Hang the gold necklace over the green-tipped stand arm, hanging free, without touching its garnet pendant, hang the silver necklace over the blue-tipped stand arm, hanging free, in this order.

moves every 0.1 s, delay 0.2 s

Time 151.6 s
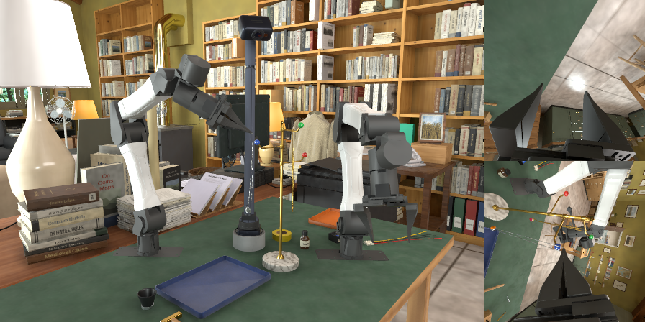C511 R506529485587549489550414511000 L584587447500594467588484455073

hold
hold
hold
hold
hold
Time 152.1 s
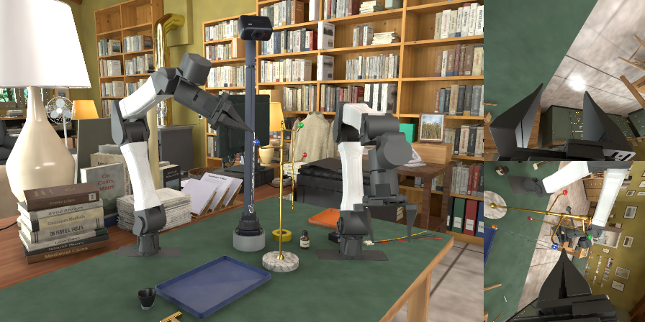C511 R507528484587549489550414512000 L584587447500594467588484455073

hold
hold
hold
hold
hold
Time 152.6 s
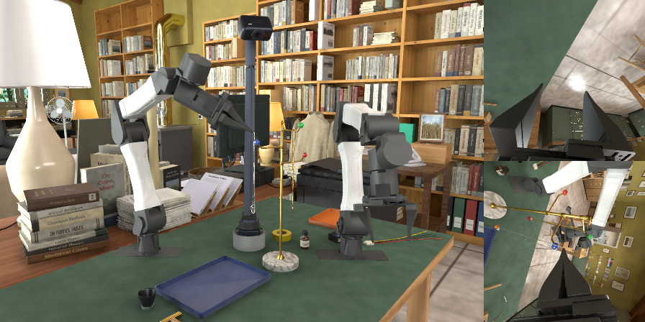C511 R507528484587549489550414512000 L584587447500594467588484455073

hold
hold
hold
R503498499
R505498497500500499500
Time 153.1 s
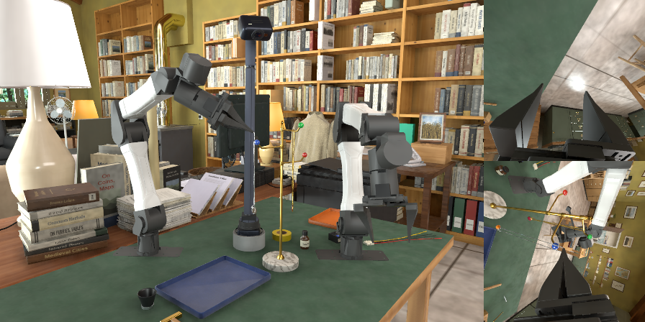C511 R507528484587549489550414512000 L584587447500594467588484455073

R508497495
R509497495 L502500503
R510496495
R510496496
R511496498497500499500
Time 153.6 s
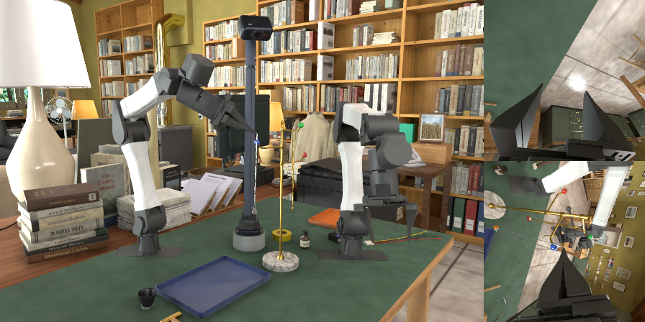C511 R509529483587549490550414511000 L584587447500594467588484455073

R512497501495500500500
R511499504491498502500
R510501506487496504500
R509502506483494505500
R509502505482494506500
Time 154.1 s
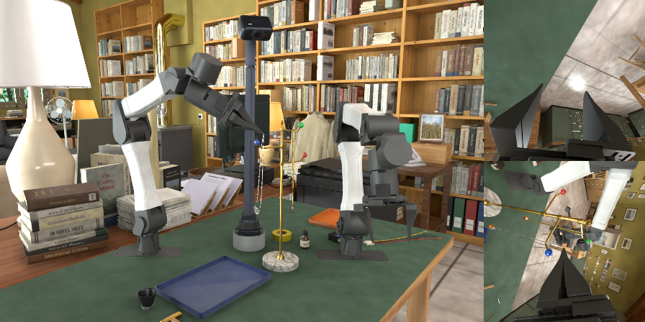C511 R513529484586550487552417521000 L584587447500594467588484455073

R510503503482494505500
R510505502482495504500
R507507503482495504500
R505507503483495503500
R503508502487496503500
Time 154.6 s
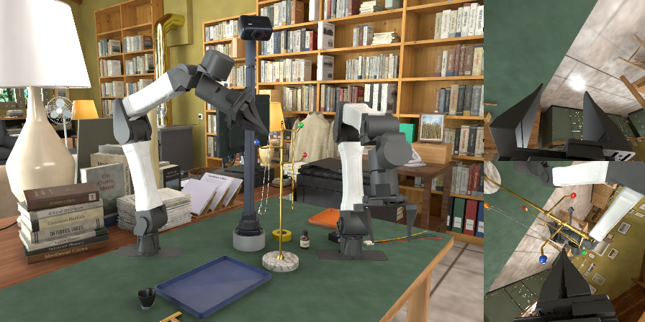C511 R517531486583552480554430547000 L584587447500594467588484455073

R501506502492497502500
R500502501495499501500
hold
hold
hold
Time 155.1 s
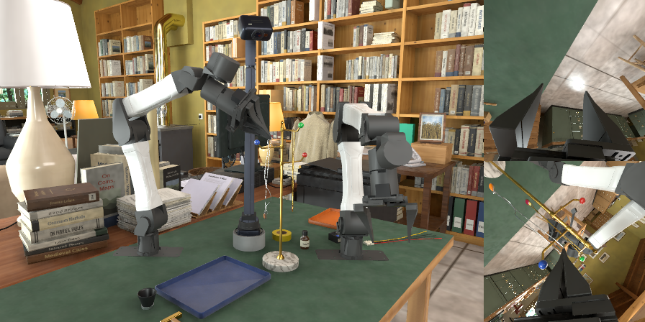C511 R518533486582553477555439556000 L584587447500594467588484455073

hold
hold
hold
hold
hold
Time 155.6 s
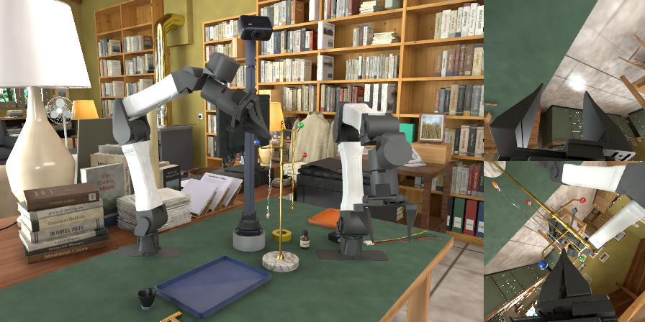C511 R518533486582553477555439556000 L584587447500594467588484455073

hold
hold
hold
hold
hold
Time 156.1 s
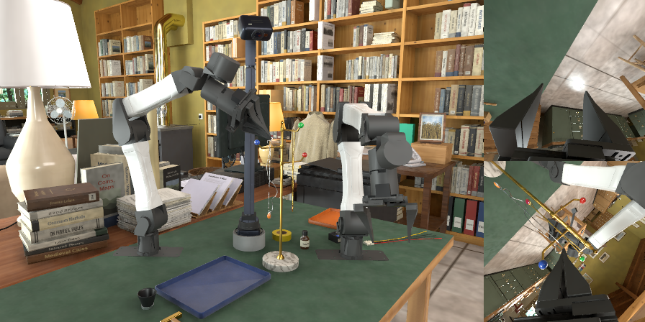C511 R518533486582553477555439556000 L584587447500594467588484455073

hold
hold
hold
hold
hold
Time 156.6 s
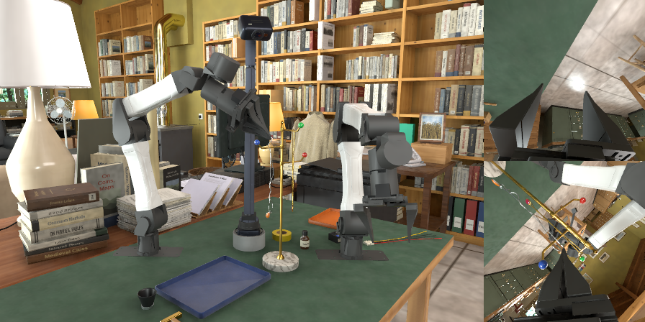C511 R518533486582553477555439556000 L584587447500594467588484455073

hold
hold
hold
hold
hold
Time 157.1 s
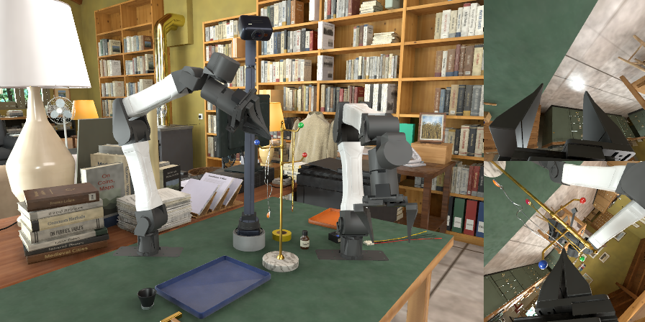C511 R518533486582553477555439556000 L584587447500594467588484455073

hold
hold
hold
hold
hold
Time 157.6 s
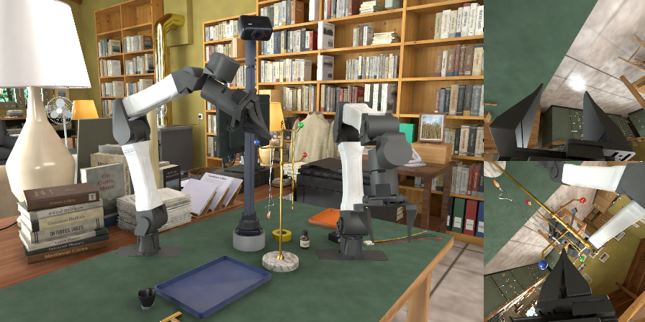C511 R518533486582553477555439556000 L584587447500594467588484455073

hold
hold
hold
hold
hold
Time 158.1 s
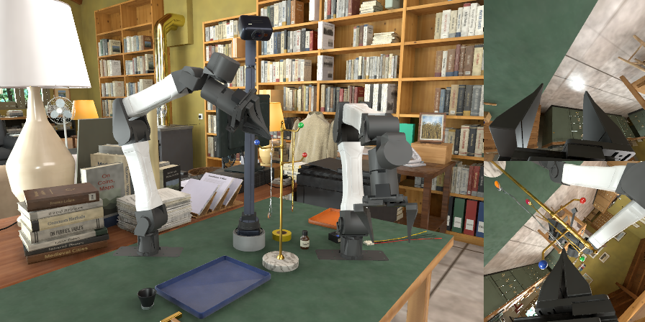C511 R518533486582553477555439556000 L584587447500594467588484455073

hold
hold
hold
hold
hold
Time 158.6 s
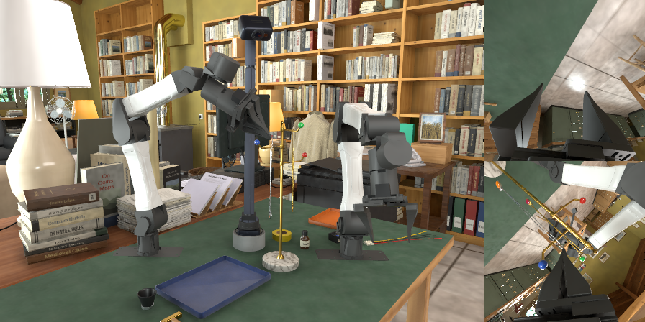C511 R518533486582553477555439556000 L584587447500594467588484455073

hold
hold
hold
hold
hold
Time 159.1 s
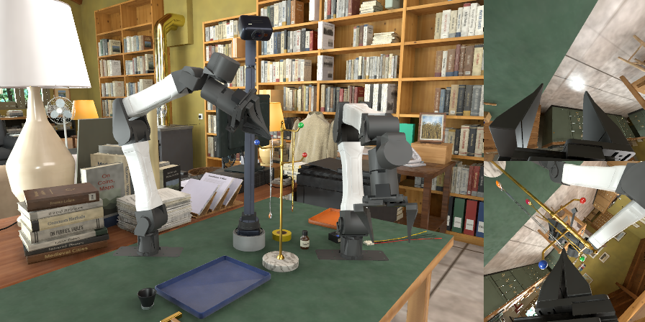C511 R518533486582553477555439556000 L584587447500594467588484455073

hold
hold
hold
hold
hold
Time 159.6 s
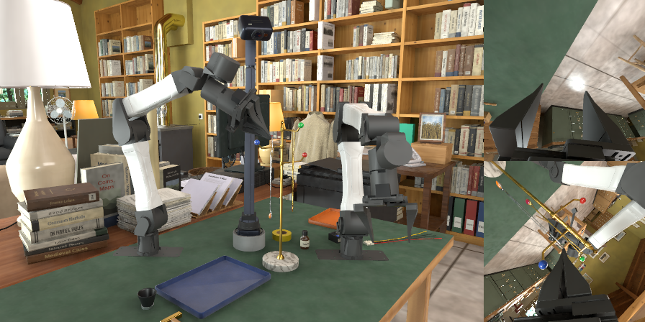C511 R518533486582553477555439556000 L584587447500595467588484455073

hold
hold
hold
hold
hold
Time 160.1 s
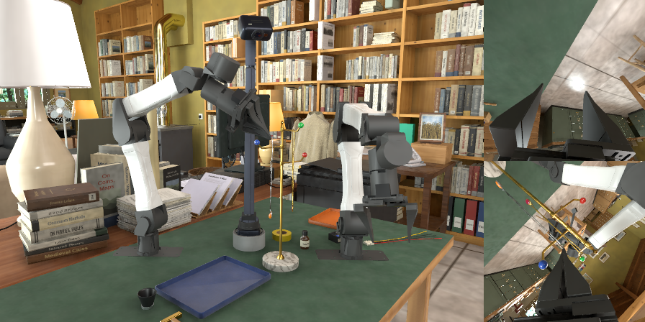C511 R518533486582553477555439556000 L584587447500595467588484455073

hold
hold
hold
hold
hold
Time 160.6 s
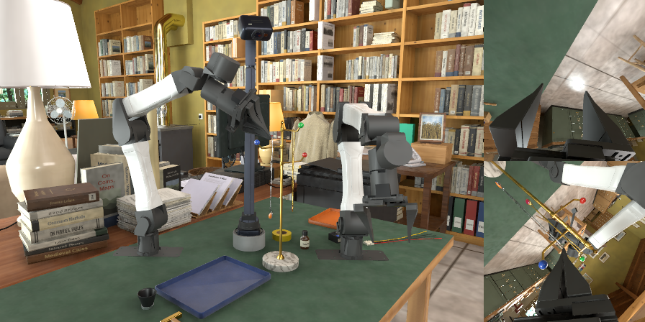C511 R518533486582553477555439556000 L584587447500595467588484455073

hold
hold
hold
hold
hold
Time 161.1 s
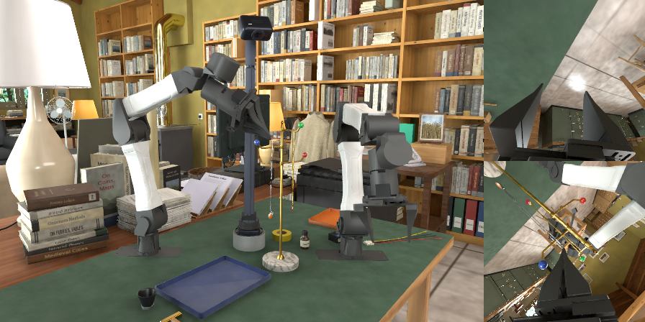C511 R518533487582553477555439556000 L584587447500595467588484455073

hold
hold
hold
hold
hold
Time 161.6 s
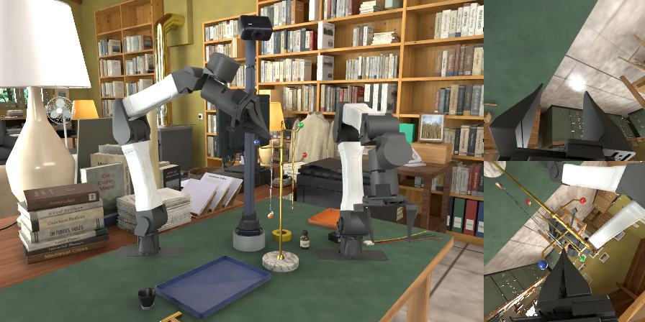C511 R518533487582553477555439556000 L584587447500595467588484455073

hold
hold
hold
hold
hold
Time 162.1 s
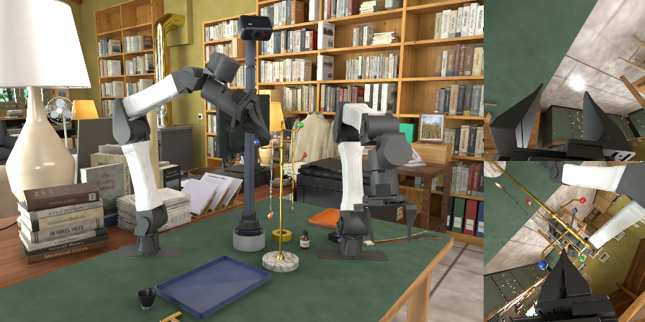C511 R518533487582553477555439556000 L584587447500595467588484455073

hold
hold
hold
hold
hold
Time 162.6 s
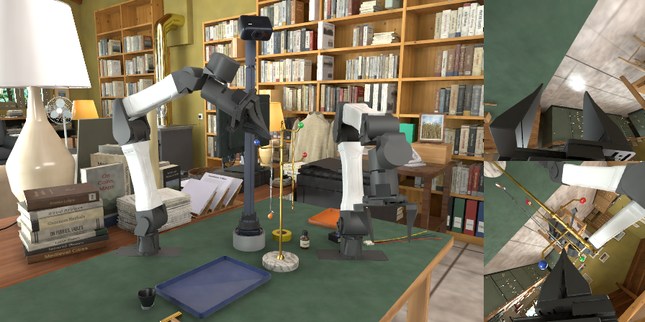C511 R518533487582553477555439556000 L584587447500595467588484455073

hold
hold
hold
hold
hold
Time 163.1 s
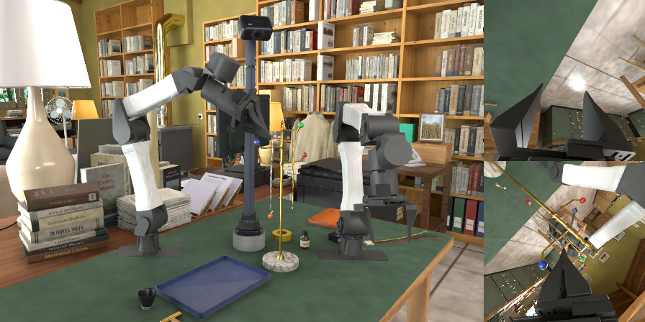C511 R518533487582553477555439556000 L584587447500595467588484455073

hold
hold
hold
hold
hold
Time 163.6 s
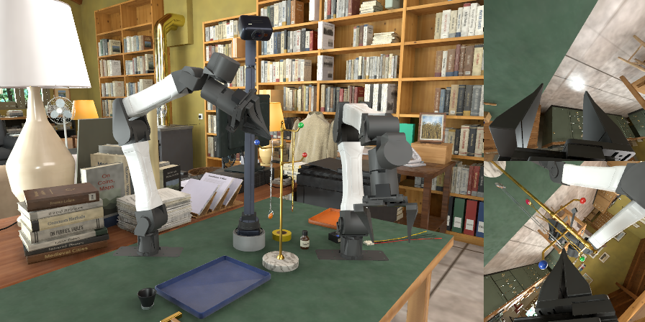C511 R518533487582553477555439556000 L584587447500595467588484455073

hold
hold
hold
hold
hold
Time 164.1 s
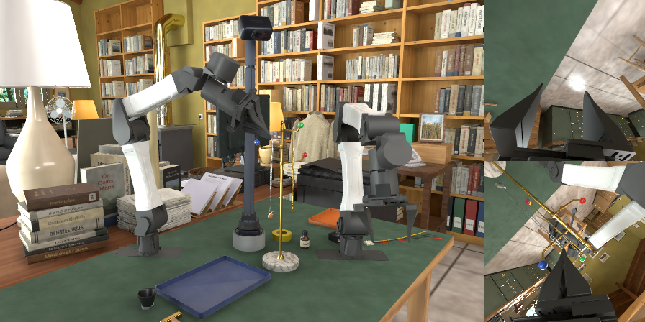C511 R518533487582553477555439556000 L584587447500595467588484455073

hold
hold
hold
hold
hold
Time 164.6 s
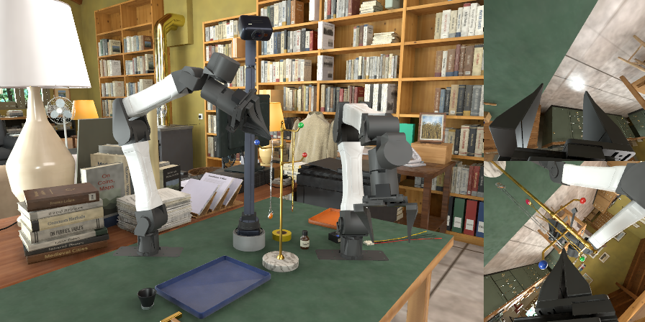C511 R518533487582553477555439556000 L584587447500595467588484455073

hold
hold
hold
hold
hold
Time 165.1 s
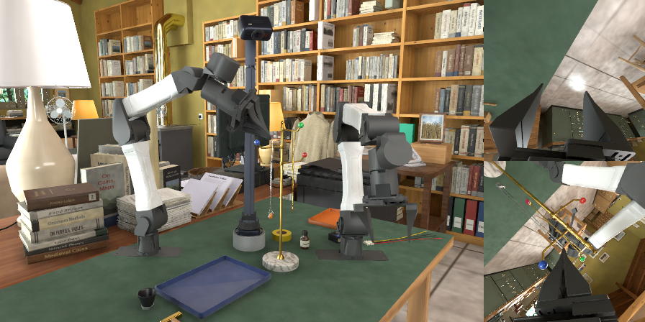C511 R518533487582553477555439556000 L584587447500595467588484455073

hold
hold
hold
hold
hold
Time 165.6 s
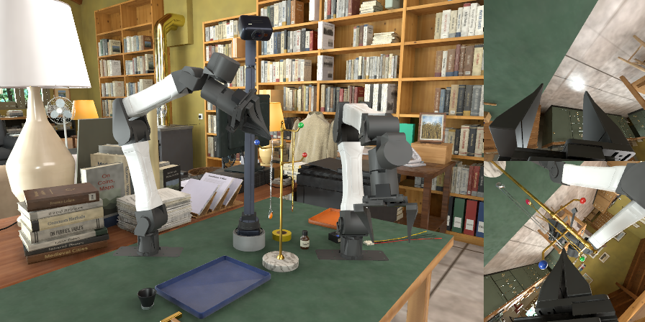C511 R518533487582553477555439556000 L584587447500595467588484455073

hold
hold
hold
hold
hold
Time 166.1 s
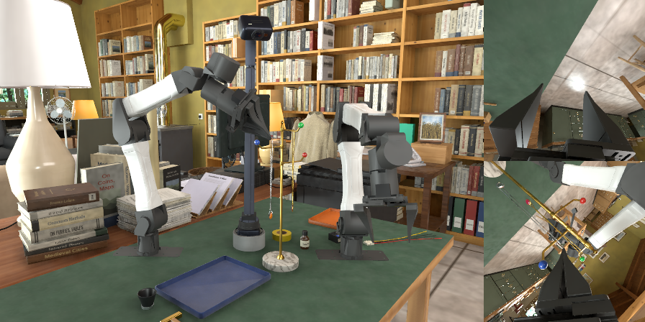C511 R518533487582553477555439556000 L584587447500595467588484455073

hold
hold
hold
hold
hold
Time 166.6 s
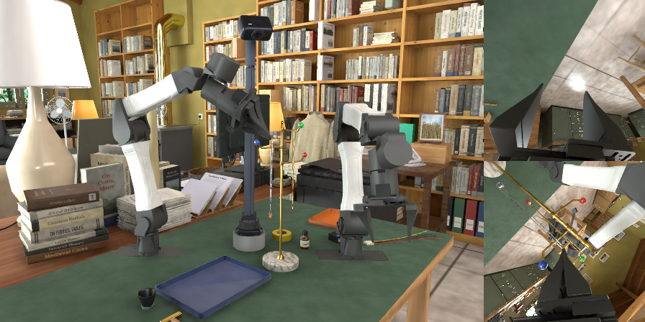C511 R518533487582553477555439556000 L584587447500595467588484455073

hold
hold
hold
hold
hold
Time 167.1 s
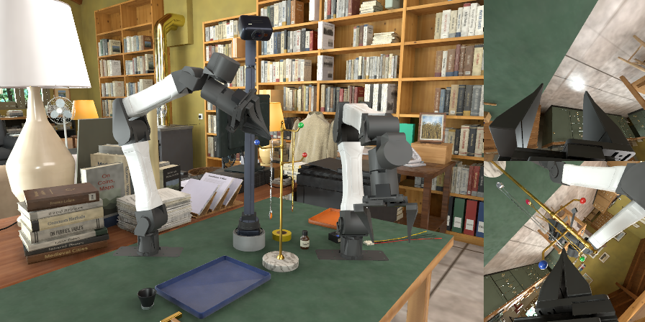C511 R518533487582553477555439556000 L584587447500595467588484455073

hold
hold
hold
hold
hold
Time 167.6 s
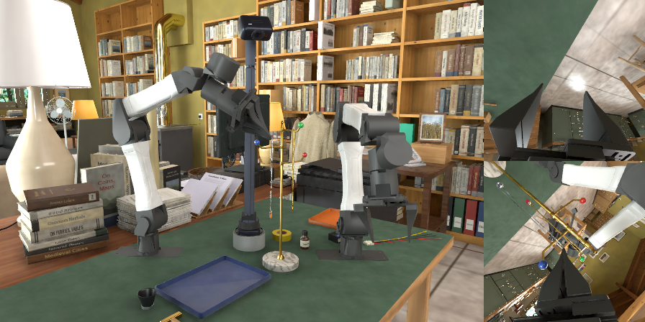C511 R518533487582553477555439556000 L584587447500595467588484455073

hold
hold
hold
hold
hold
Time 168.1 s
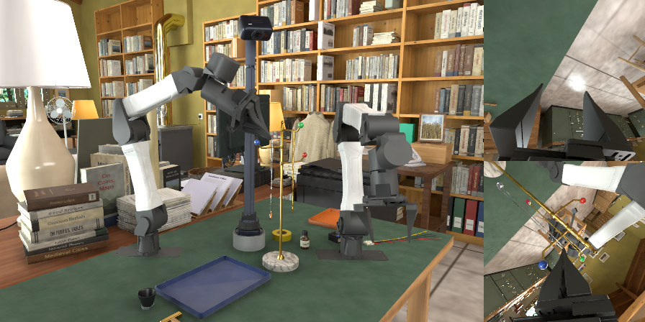C511 R518533487582553477555439556000 L584587447500595467588484455073

hold
hold
hold
hold
hold
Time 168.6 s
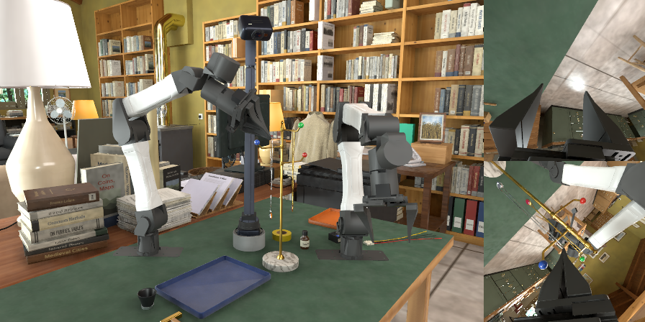C511 R518533487582553477555439556000 L584587447500595467588484455073

hold
hold
hold
hold
hold
